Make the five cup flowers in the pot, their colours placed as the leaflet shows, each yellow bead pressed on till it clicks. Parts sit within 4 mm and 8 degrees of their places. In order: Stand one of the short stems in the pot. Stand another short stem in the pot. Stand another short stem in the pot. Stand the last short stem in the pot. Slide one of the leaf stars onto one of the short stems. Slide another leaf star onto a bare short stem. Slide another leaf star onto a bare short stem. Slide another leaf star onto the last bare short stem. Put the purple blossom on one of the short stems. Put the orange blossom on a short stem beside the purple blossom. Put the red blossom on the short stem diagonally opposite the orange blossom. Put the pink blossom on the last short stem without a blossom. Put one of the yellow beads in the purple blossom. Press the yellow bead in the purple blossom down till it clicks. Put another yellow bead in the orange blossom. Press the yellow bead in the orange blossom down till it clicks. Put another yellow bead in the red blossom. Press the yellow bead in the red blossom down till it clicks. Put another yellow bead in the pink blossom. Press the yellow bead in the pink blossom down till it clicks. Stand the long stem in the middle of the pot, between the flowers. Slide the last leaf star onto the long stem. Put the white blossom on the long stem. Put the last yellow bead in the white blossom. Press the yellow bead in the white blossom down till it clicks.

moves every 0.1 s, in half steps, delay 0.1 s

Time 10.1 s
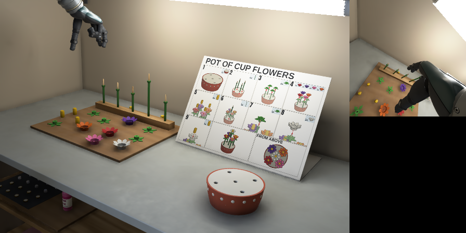C520 R428570597500600500567500574096t515488623i524605624m506606625r490540566l479539560e461508511

R498554499e501552498
R497550497e501550498
R497544497e501548498
R496546499e501548498
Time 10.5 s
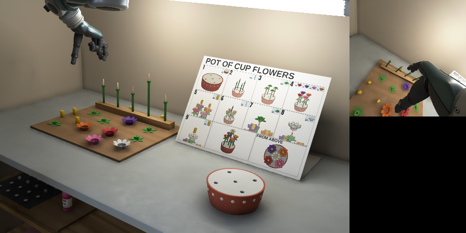C520 R428581597500600500567500574096t515488623i524605624m506606625r490540566l479539560e460518511

R498544499e500546500
R498546499e501548498
R498544499e501548498
R497544497e501548498
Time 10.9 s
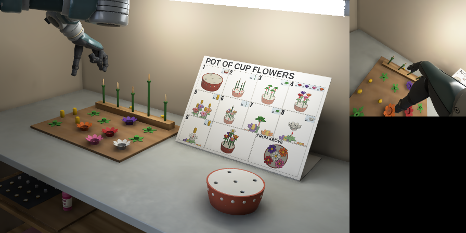C520 R429590597500600500567500574096t515488623i524605624m506606625r490540566l479539560e460526511

R496544499e501546498
R496542499e501544498
R498540499e501542498
R499532497e501538498
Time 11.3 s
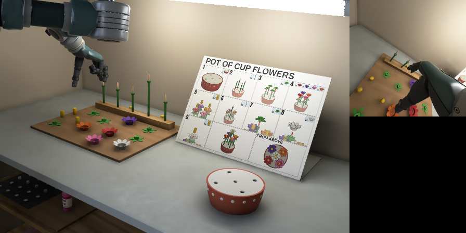C520 R428600597500600500567500574096t515488623i524605624m506606625r490540566l479539560e460538511

R499522497e501530498
R496508499
hold
hold
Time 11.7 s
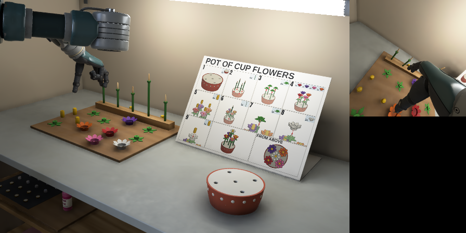C520 R429602597500600500567500574096t515488623i524605624m506606625r490540566l479539560e461541511

hold
hold
R502488494t500503501i500494501m500497500
R509476486t500508501i500489501m500492500
R531468469t500512501i500486501m500488500
